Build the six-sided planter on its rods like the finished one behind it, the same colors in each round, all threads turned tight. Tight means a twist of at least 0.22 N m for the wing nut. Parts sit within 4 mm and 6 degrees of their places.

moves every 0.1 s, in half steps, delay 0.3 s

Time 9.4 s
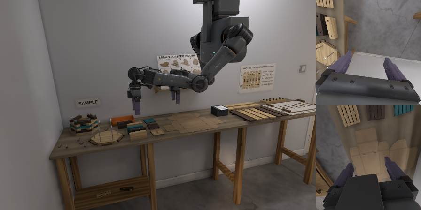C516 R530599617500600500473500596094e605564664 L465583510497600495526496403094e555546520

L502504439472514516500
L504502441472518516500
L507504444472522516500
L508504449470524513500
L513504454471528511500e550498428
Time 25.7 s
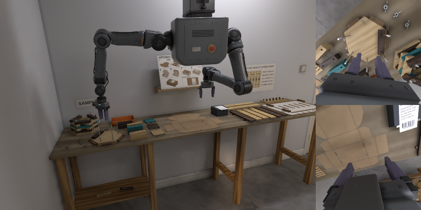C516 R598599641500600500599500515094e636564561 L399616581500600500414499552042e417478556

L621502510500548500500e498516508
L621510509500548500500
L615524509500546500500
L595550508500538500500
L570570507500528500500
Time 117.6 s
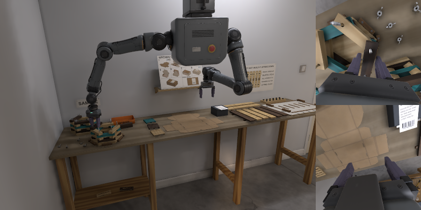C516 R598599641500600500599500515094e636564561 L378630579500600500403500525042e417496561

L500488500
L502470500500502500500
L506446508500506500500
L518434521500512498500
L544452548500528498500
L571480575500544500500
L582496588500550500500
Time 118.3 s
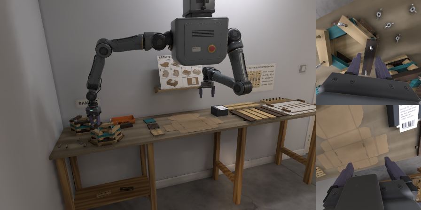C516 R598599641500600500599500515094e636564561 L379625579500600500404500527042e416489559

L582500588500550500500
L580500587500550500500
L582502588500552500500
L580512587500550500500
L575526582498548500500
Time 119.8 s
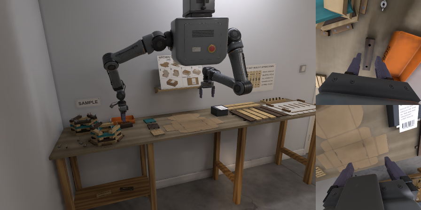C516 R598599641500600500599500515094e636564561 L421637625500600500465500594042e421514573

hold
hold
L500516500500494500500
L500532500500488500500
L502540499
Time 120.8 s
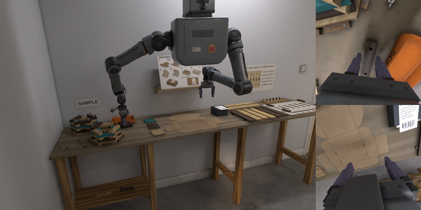C516 R598599641500600500599500515094e636564561 L422647625500600500460500592042e423520575

hold
hold
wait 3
L500486500
L500466500
L498436500
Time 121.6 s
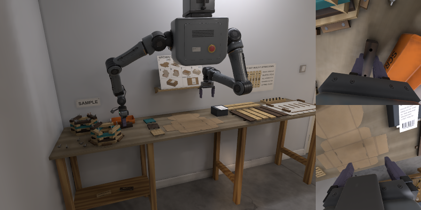C516 R598599641500600500599500515094e636564561 L422648625500600500460500592029e424521576

L497410497500502500500
L492394484500518500500
L485392461499538498500
L473416432499568498500
L464446411500594500500
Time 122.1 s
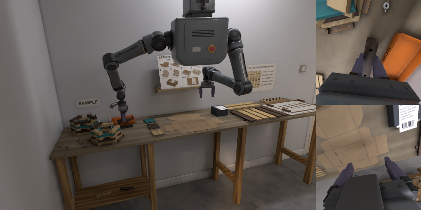C516 R598599641500600500599500515094e636564561 L421634624499600500460499592029e420512572

L464476403500600500500
L463494407500596500500
L469504423500582498500
L475508441500562500500
L484514463500538500500
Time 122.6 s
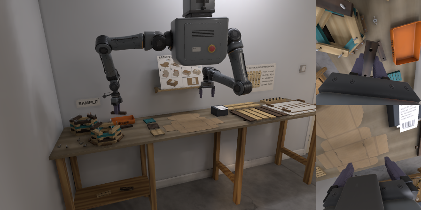C516 R598599641500600500599500515094e636564561 L414615608499600500518500598029e416486560

L494518484500516500500
L499512496
L500504500
hold
hold
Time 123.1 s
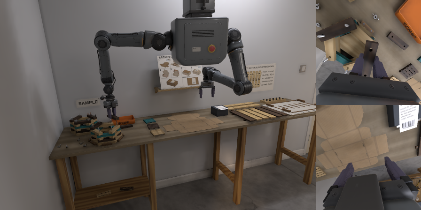C516 R598599641500600500599500515094e636564561 L408618592500600500570500571029e416481558

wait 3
L502510500
L502520500
L500530500
L498536500
L500538500
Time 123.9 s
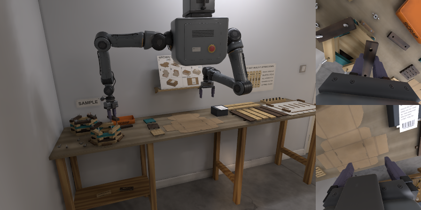C516 R598599641500600500599500515094e636564561 L408620592500600500570500571029e416482559

L500534500
L500522500
L500508500500500500513
L500502502
hold
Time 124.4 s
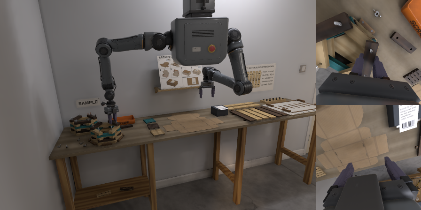C516 R598599641500600500599500515094e636564561 L408629592500600500570500571029e416491560

hold
L500500500
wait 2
L500486500
L501466502500498500500
L505444515500484500500
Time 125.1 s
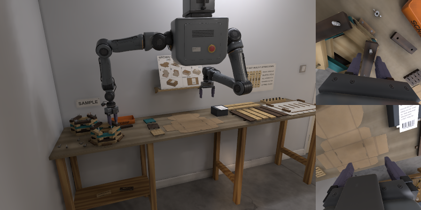C516 R598599641500600500599500515094e636564561 L408630592500600500570500571042e416492560

L514432536500462500500
L527454568500432500500
L538488591500404500500
L545516603500394500500
L540534600500396500500
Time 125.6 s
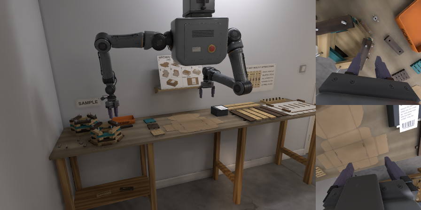C516 R598599641500600500599500515094e636564561 L410619596500600500559500581042e416483559

L532562580500416500500
L524586555500440500500e519594550
L513588530500468500500
L504572511500490500500
L500550498500498500500
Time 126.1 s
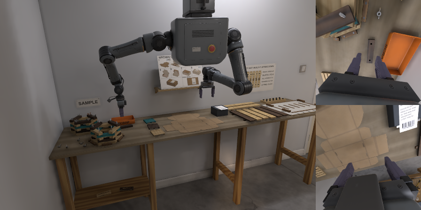C516 R598599641500600500599500515094e636564561 L420627622500600500468500595042e417503567

L500530500
L498514500
hold
hold
hold
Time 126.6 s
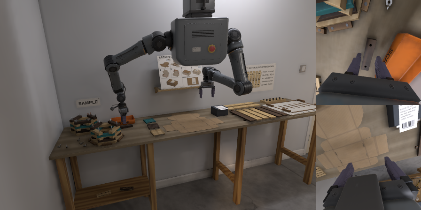C516 R598599641500600500599500515094e636564562 L422642625500600500459500591042e422517574

hold
L498516500500502500500
L498532500500506500500
L502540499
L500540500
L500528500
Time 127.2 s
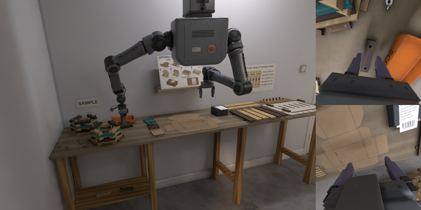C516 R598599641500600500599500515094e636564561 L421644625500600500460500592042e422518575

L500514500500500500478
hold
hold
L500500500
hold
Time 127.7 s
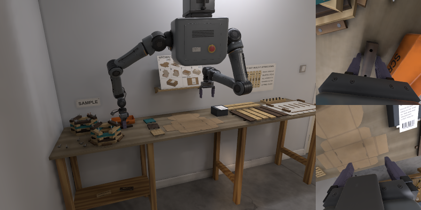C516 R598599641500600500599500515094e636564561 L421652625500600500462500592042e425525577

hold
hold
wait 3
L500488500
L500470500
L498442501
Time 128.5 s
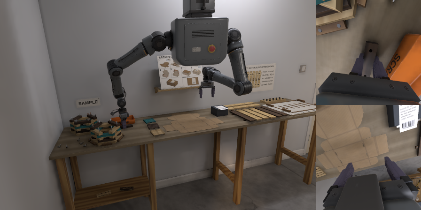C516 R598599641500600500599500515094e636564561 L421652625500600500462500592029e426525577

L500416500
L497396495
L495390485
L487398458500504500500
L478416431
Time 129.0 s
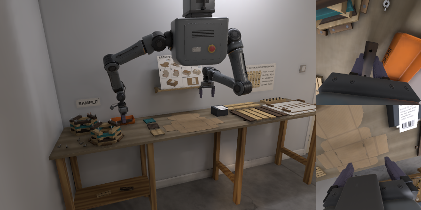C516 R598599641500600500599500515094e636564561 L421637624500600500462500592029e421516573

L469448406499504498500
L464478393499506498500
L464494386500506498500
L462498386500506500500
L462500386500506500500
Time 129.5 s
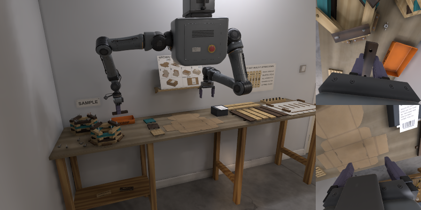C516 R598599641500600500599500515094e636564561 L415615607500600500465500594029e416489562

L464500386500506500500
L465500391500506500500
L466500401500506500500e504482491
L472504419e502496490
L480510440500504502500
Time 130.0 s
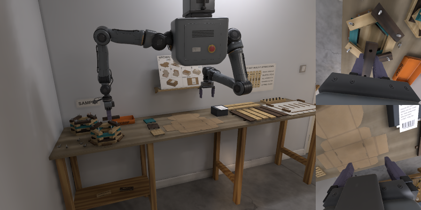C516 R598599641500600500599500515094e636564561 L405615575500600500470500596029e417474557

L489516467
L497518487
hold
L500504500
hold
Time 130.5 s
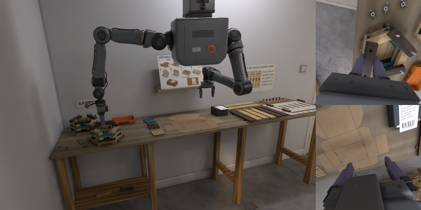C516 R598599641500600500599500515094e636564561 L399617559500600500474500597029e417473555

hold
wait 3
L498508500
L498518500
L500530498
L499536498
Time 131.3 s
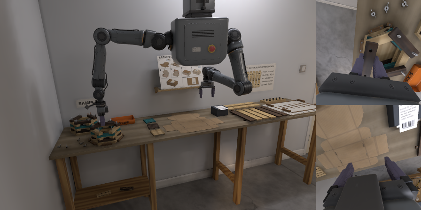C516 R598599641500600500599500515094e636564561 L399619558500600499474500596029e417475556

L500538500
L500534500
L500522500
L500508500500500500513
hold
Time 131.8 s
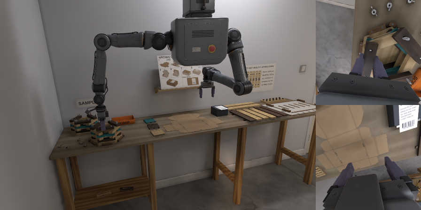C516 R598599641500600500599500515094e636564561 L399627558500600500474500596029e416483556

L500500500
hold
hold
hold
hold
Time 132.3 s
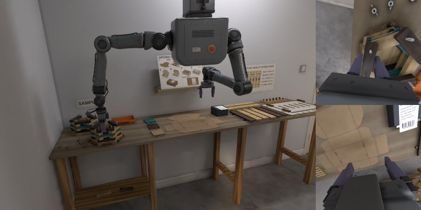C516 R598599641500600500599500515094e636564561 L399630558500600500474500596042e416486557

hold
L500488500
L500472502500500500490
L495448511
L493434529502498499500
L484452566502496499500
L478480600500494500500
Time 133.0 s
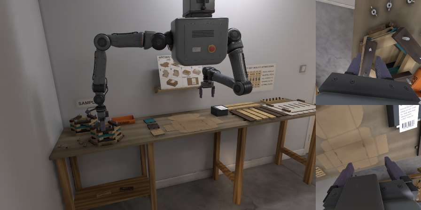C516 R598599641500600500599500515094e636564561 L399625559500600499474500596042e416483556

L474496617500494500500
L472500619498494500500
L472502617498492500500
L474506617500492500500
L476524609500494500500
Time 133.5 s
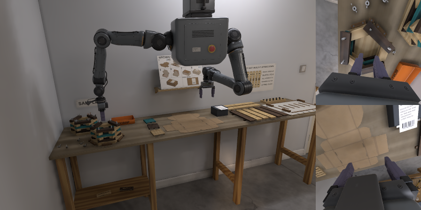C516 R598599641500600500599500515094e636564561 L393617582500600500470500595032e417477557

L478546600500494500500
L485572572
L490586543500498502500
L496582518
L497568505
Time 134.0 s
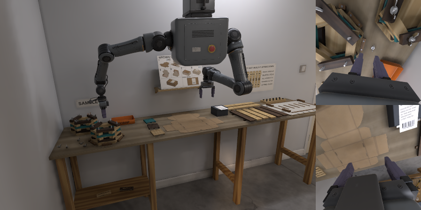C516 R598599641500600500599500515094e636564561 L387622610501600500464500593032e417500566

L498546500
L500526498
L499512498
hold
hold
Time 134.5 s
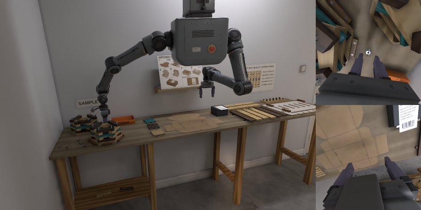C516 R598599641500600500599500515094e636564562 L386642616500600500463500593032e423520577

hold
hold
L498516500500504500500
L498532500500508500500
L502540500
L500540502
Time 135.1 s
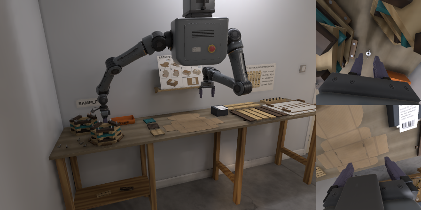C516 R598599641500600500599500515094e636564561 L386643616500600500463500593032e424521578

L498528500
L500514500500500500475
L498504500
L500502500
L500502500
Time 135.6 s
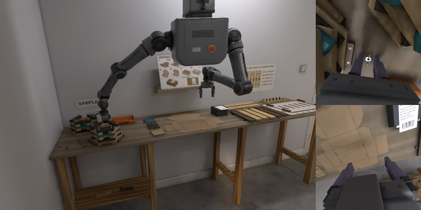C516 R598599641500600500599500515094e636564561 L386652616500600500466500594032e430530585

hold
hold
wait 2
L500488500
L500468500
L498438500e457436455
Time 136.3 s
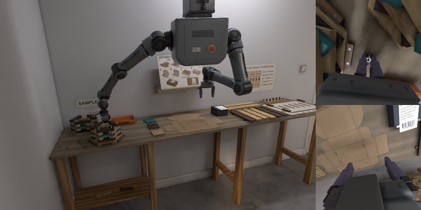C516 R598599641500600500599500515094e636564561 L386653616500600500466500594015e431531586

L500414498
L502394490
L509388480
L521400454
L538422427
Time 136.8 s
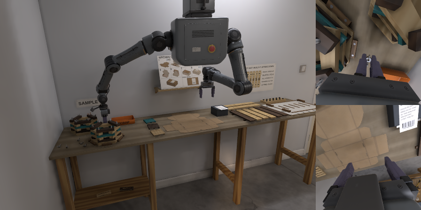C516 R598599641500600500599500515094e636564561 L386640616499600500466500594015e422518577

L550456405
L554482394
L555496390
L553500389
L552500395
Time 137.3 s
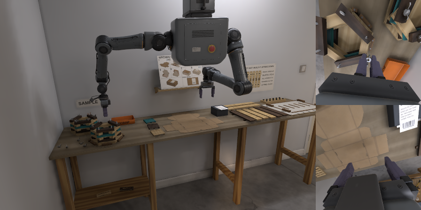C516 R598599641500600500599500515094e636564561 L394617597499600500466500594015e416487561

L548500403
L540504421e504484491
L531510440e502498492
L516516467e499510496
L506518485
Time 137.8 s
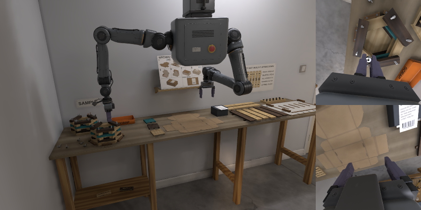C516 R598599641500600500599500515094e636564561 L409616568500600500466500594015e417473557

L501512496
hold
hold
hold
hold
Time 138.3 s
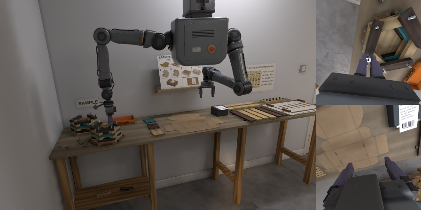C516 R598599641500600500599500515094e636564562 L412620562500600500466500594015e417475556

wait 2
L500502500
L500504500
L500506500500508500500
L500508500500518500500
L500508502500536500500
L500506502500558500500
L500504500500572500500
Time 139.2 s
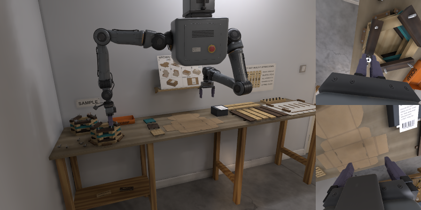C516 R598599641500600500599500515094e636564561 L412621562500600500470500596015e417475556

L500504500500576500500
L500506500500560500500
L500508500502528500500
L500510500
L500510500
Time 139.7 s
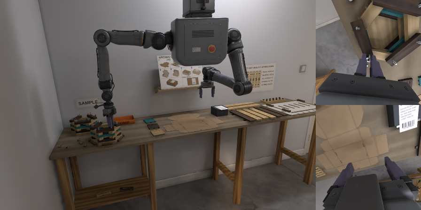C516 R598599641500600500599500515094e636564561 L412622562500600500528500596015e417477557

L500510500
L500512500
L500500500
hold
hold
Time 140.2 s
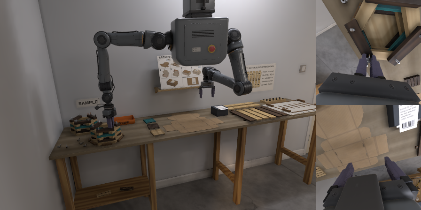C516 R598599641500600500599500515094e636564561 L412625562500600501535500594015e416479557

hold
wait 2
L500500500498532500500
L500500500498566500500
L500500500500580500500
L500500500500580500518
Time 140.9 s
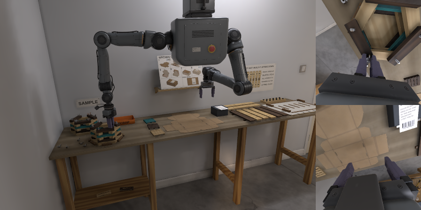C516 R598599641500600500599500515094e636564561 L412625562500600501535500594015e416479557

L500500500500558500500
L500500500500530500500
L500500500500512500500
hold
hold
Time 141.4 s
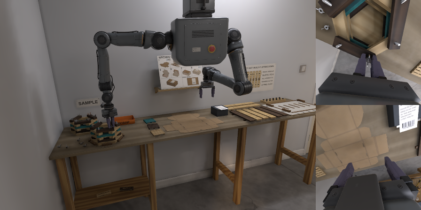C516 R598599641500600500599500515094e636564561 L412625562500600500585500552026e416479558

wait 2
L506490485500496500500
L510482467500492500500
L500488457500492500500
L485496459500492500500
L469500474500492500500
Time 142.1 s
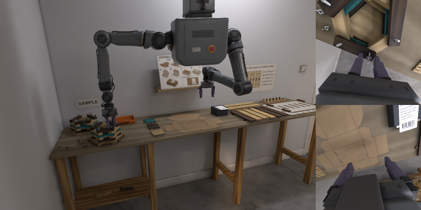C516 R598599641500600500599500515094e636564561 L413623560500600500586500551033e416479558

L455500491500490500500
L450500519500490502500
L456500547500492502500
L476500556501492502500
L503500548500490500500
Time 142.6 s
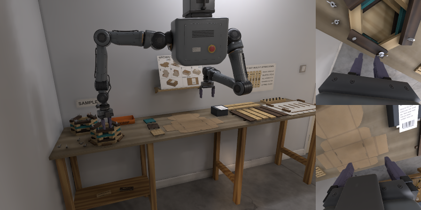C516 R598599641500600500599500515094e636564561 L406623553501600500581500558033e416478558

L531502532500490500500
L546500515502492500500
L553502484502492499500
L551502457500490498500
L532502442498490500500
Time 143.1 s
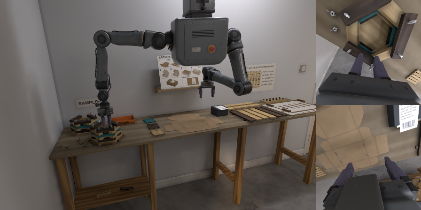C516 R598599641500600500599500515094e636564561 L406623564500600500576501565032e416478558

L502500447500492500500
L474500463500492500500
L458500480498492500500
L446500510498492500500
L448498537500490500500
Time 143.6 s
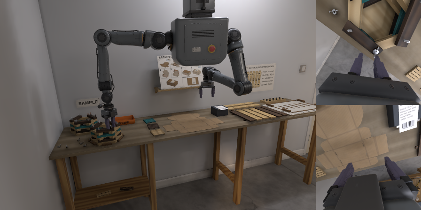C516 R598599641500600500599500515094e636564561 L413623554500600501571499571034e416477558

L467498552501490502500
L495500548500492502500
L524502537500492500500
L542502520500490500500
L555502495500490500500
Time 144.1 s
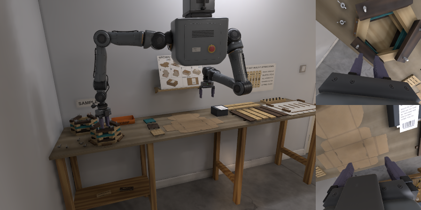C516 R598599641500600500599500515094e636564561 L402623559500600500564500577033e416478558

L560502471502492499500
L545502451500492498500
L515500448500492500500
L483500459500492500500
L464500471498492500500
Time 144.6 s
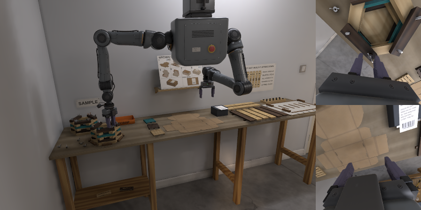C516 R598599641500600500599500515094e636564561 L414623559500600500558500582033e416478558

L445500497498490500500
L440500527500490500500
L459500544500492502500
L489500545500492500500
L517500541500490500500
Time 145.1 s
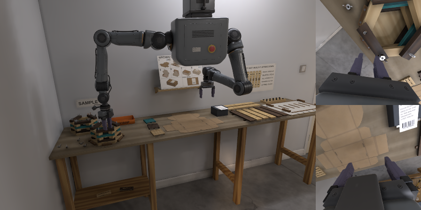C516 R598599641500600500599500515094e636564561 L407623553500600500551500586033e416478557

L536500529502490500500
L556502507502492500500
L564502480500492500500
L553502459500492498500
L521500454500490500500
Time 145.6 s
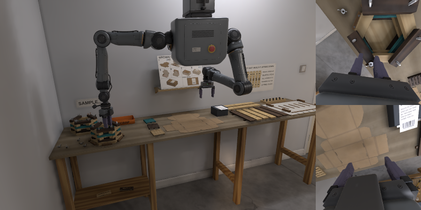C516 R598599641500600500599500515094e636564561 L406623562500600500544500590032e416478558

L490500456500490500500
L469500466500492500500
L448500485498492500500
L438500512498492500500
L451500533500492502500
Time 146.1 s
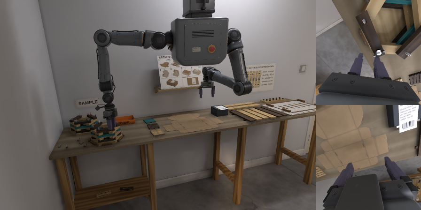C516 R598599641500600500599500515094e636564561 L414624553500600501535499593034e416478557

L480500542500490500500
L508500543500490500500
L524500539502492500500
L523500526502496500500
hold
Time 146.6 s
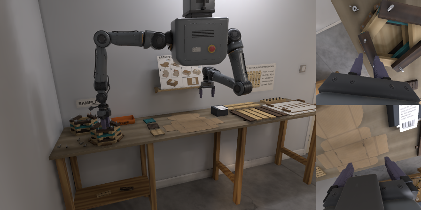C516 R598599641500600500599500515094e636564561 L404624558500600499528500596032e416479557

hold
hold
hold
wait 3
L519506498
L534510496
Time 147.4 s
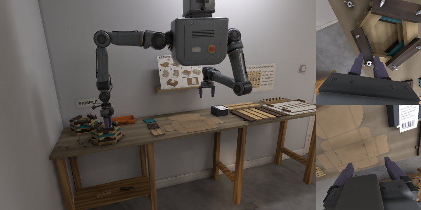C516 R598599641500600500599500515094e636564561 L407623562500600500525500597033e416478558

L529512499
L512510503500500500474
hold
L498500501
hold
